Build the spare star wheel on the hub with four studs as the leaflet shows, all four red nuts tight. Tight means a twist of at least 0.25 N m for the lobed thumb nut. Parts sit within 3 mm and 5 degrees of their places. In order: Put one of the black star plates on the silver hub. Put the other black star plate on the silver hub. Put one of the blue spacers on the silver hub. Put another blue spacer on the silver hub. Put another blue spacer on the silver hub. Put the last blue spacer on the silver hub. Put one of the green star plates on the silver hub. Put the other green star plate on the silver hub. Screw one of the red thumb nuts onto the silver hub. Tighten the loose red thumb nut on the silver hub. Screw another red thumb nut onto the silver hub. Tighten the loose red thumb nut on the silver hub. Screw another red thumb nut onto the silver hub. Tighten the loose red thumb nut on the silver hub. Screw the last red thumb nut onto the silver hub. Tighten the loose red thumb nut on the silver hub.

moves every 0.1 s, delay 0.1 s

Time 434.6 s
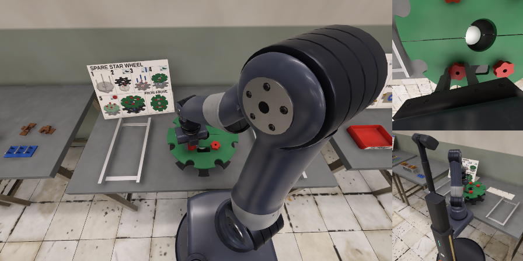C554 R494643333500600500600500509034e526524283 E497554

R501499499500549499500
R501499499500549499500
R501499499500549500500
R501499499500549499500
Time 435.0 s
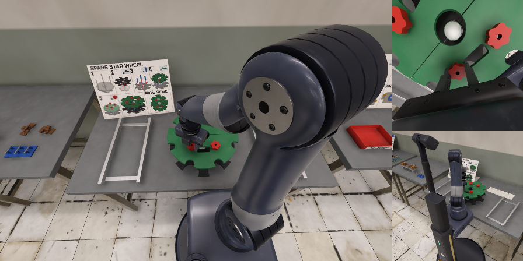C554 R494643333500600500584500446034e526524283 E497554

R501499499500548499500
R501500499500548499500
R501500499500546500500
R500500499500529500500
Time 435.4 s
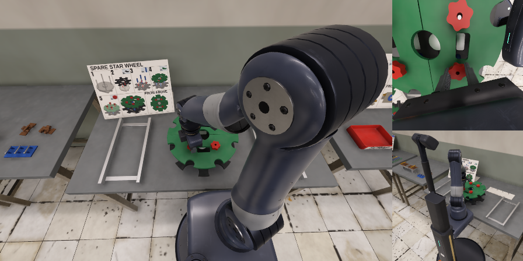C554 R494643333500600500520500402034e526524283 E497554

hold
hold
hold
R501499499500502500512
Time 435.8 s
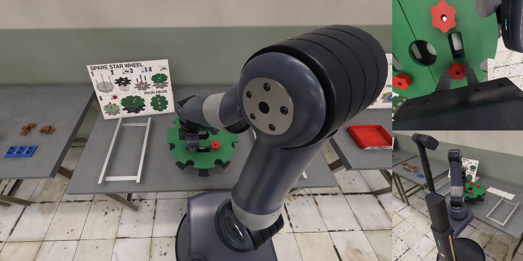C554 R494643333500600500512500401034e526524283 E497554

hold
hold
R500500500
hold
hold
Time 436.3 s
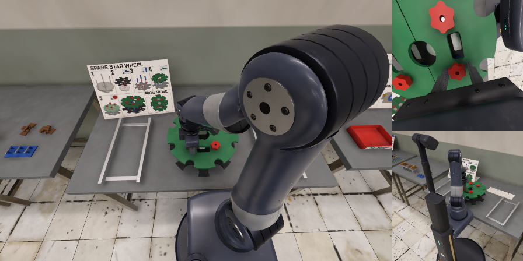C554 R494643333500600500511500401046e526524283 E497554

hold
R501491500
R501480500
R501468500
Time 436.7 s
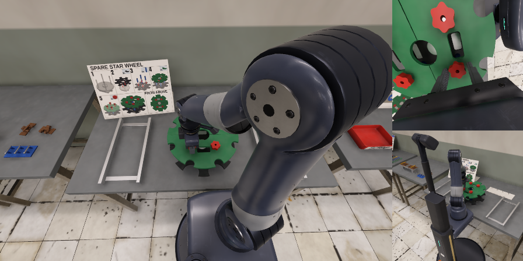C554 R494639333500600500510500401046e528524280 E497554

R501460500
R501455500
R501454500500500500534
R500460500
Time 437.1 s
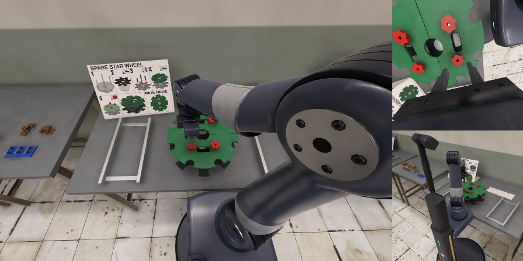C554 R494620333500600501510501401046e534522270 E497554

R500470500
R500482500
R501492500
R501497500
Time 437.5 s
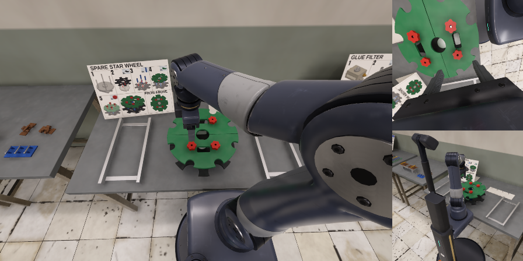C554 R494611333500600500511500401080e536522266 E497554

hold
hold
hold
hold
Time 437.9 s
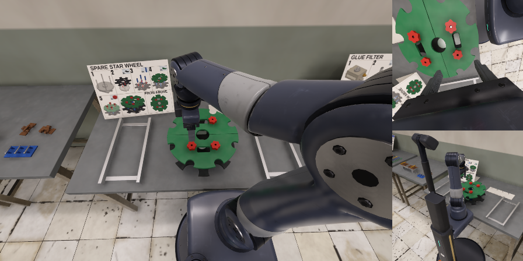C554 R494611333500600500510500401080e536522266 E497554

hold
hold
hold
hold
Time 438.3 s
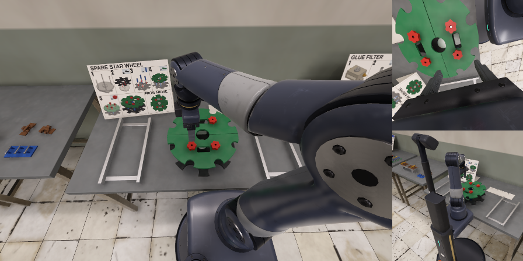C554 R494611333500600500510500401080e536522266 E497554

done
